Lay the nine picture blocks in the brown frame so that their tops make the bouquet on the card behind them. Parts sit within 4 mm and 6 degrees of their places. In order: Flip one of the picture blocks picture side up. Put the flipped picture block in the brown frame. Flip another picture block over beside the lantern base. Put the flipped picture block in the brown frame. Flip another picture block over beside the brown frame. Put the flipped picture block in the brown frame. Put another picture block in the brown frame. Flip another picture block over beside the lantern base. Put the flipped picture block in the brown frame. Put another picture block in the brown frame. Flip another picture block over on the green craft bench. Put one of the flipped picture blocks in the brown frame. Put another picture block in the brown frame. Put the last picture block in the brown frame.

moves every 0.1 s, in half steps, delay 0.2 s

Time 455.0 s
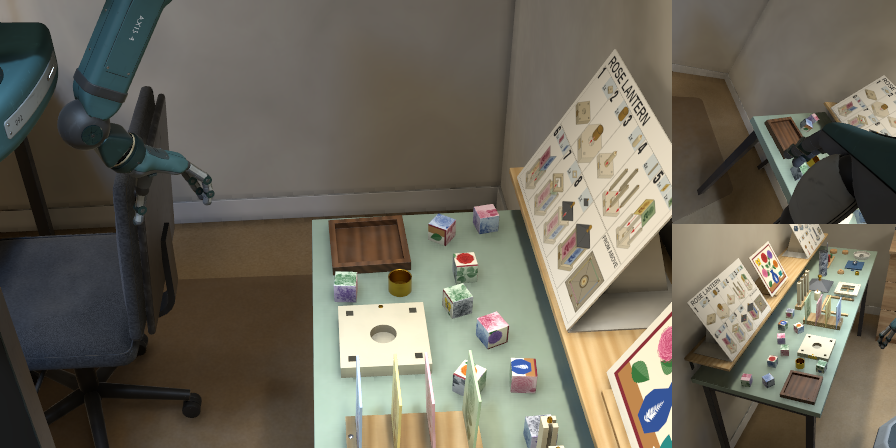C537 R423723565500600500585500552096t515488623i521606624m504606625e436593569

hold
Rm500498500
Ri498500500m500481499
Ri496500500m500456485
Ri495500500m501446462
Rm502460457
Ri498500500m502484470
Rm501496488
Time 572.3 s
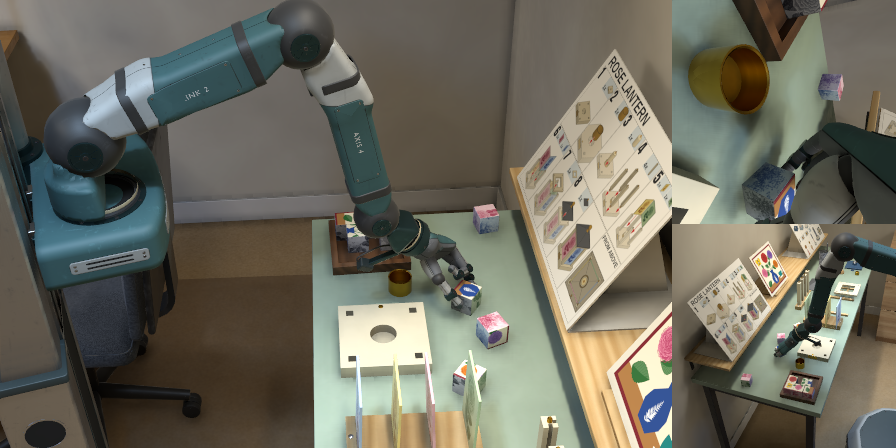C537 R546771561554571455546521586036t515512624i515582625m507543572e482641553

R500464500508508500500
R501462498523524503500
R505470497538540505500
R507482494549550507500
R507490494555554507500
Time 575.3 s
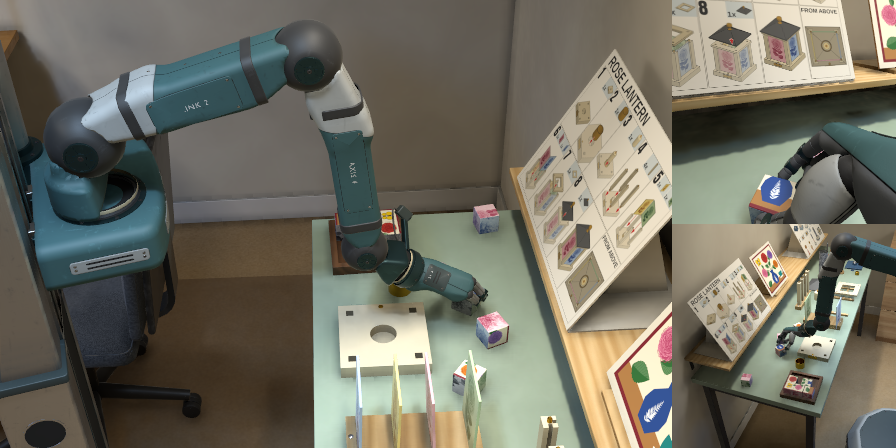C537 R547769558538576553582500442024t515518624i515572626m507543574e485645543

Rt500503500i500495499m500500499
Rm500500497
R500500502493494504500t501506499i501494499
R503500503482486511500i501495499m500500497
R505498505471476515500
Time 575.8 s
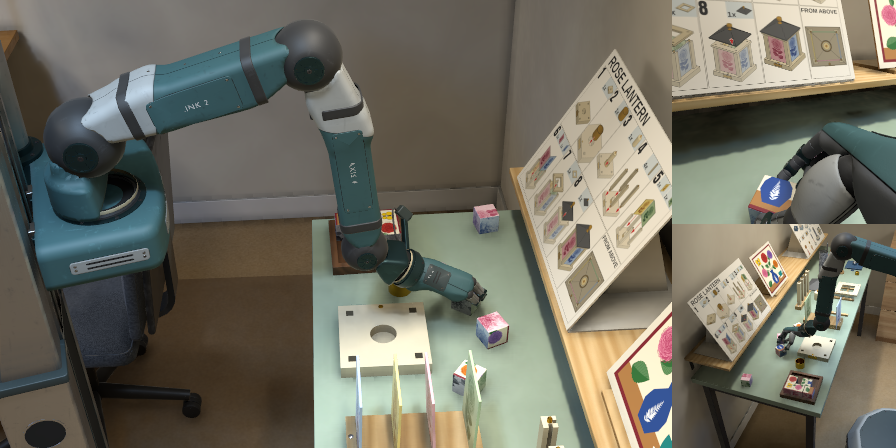C537 R547769558537576553582500443023t515518625i515570626m507543572e485645543

R505498505462466520500
R505498505463464519500t498505499m500501499
R505498505472470513500
R503498503483482506500
R500500502493492504500
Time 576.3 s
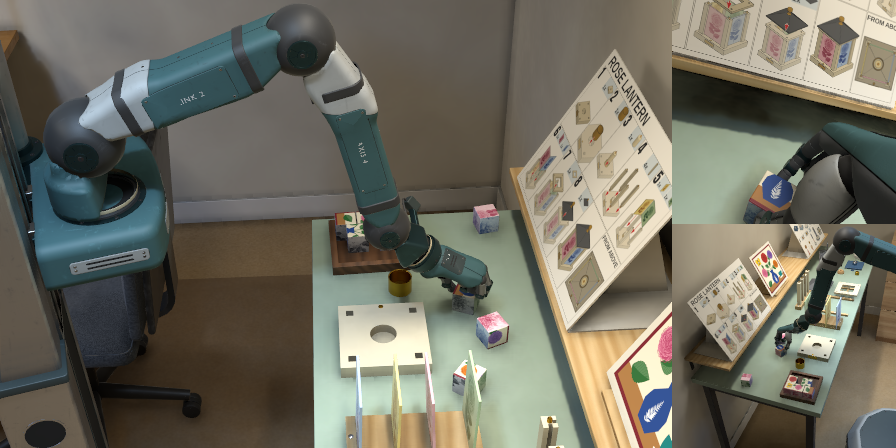C537 R548769559513593535594499466023t516519624i515570626m507544569e483639544

R500492502
R500476500500500500500
R494454508t501505500m500500499
R479436524502496500500
R458438545502492500500
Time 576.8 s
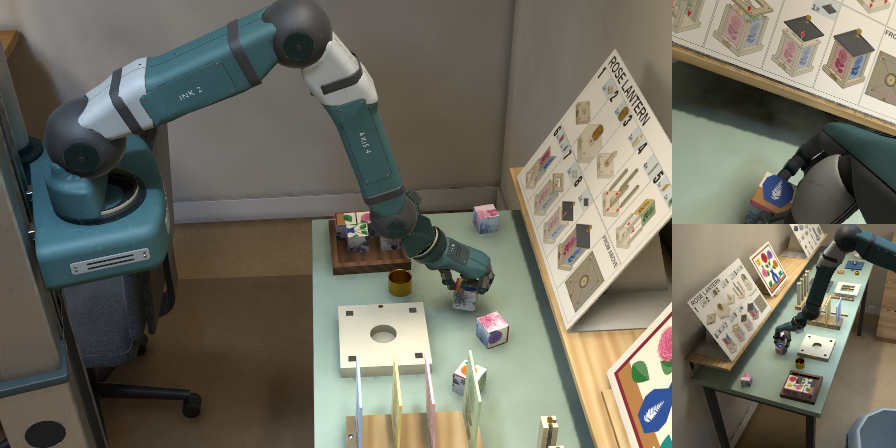C537 R547766559509595531596500472023t514519624i515570626m507544569e482636544

R434456567504488499500
R419474581504486499500
R411482583506484499500
R404488579506484499500
R399490576506484501500
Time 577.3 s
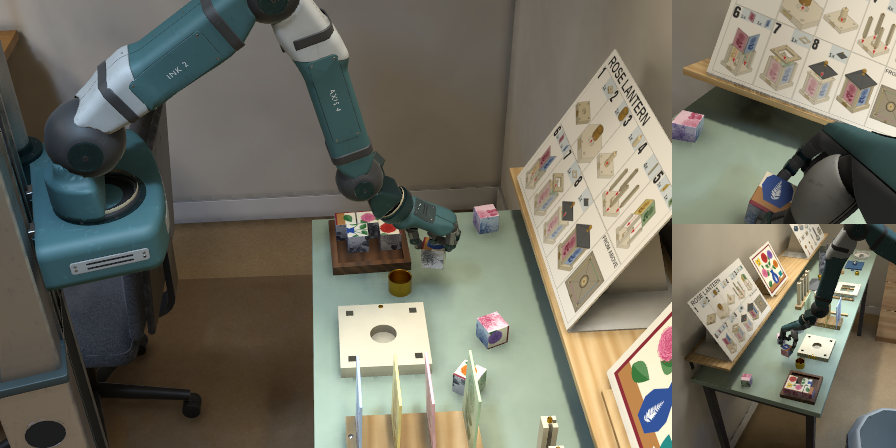C537 R532753574507594534598499481023t515519625i515570626m507544568e473622551

R396494571504482501500
R390498564506482501500
R390504556506482501500
R390512547507482502500
R412526536505486503500
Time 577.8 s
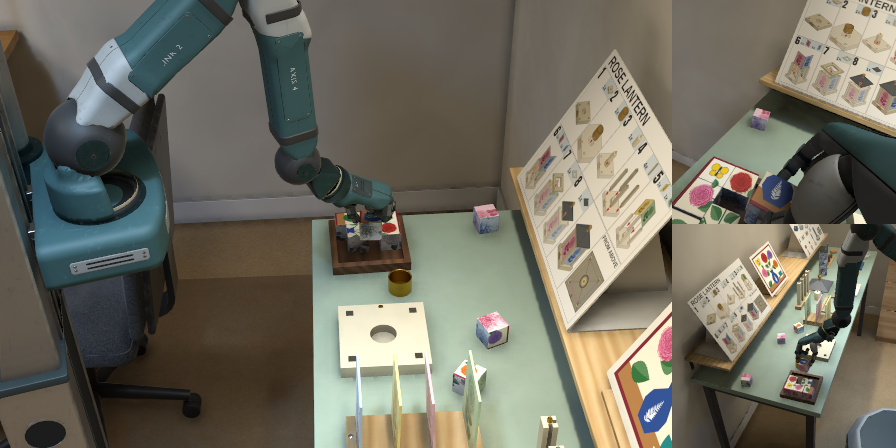C537 R501751593501592539600499499023t515519625i515570626m507544568e463617565

R447546521504492501500
R476550512502496501500
R491540506
R497524503
Rt502505499i500495499
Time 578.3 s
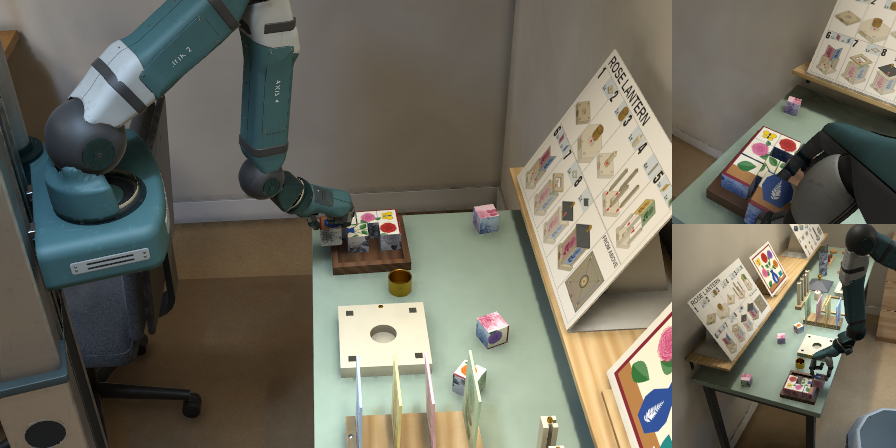C537 R488761598497591542600500506023t515519625i515570626m507544568e465625574

hold
hold
hold
R507500502498498499500
R516502506495496497500
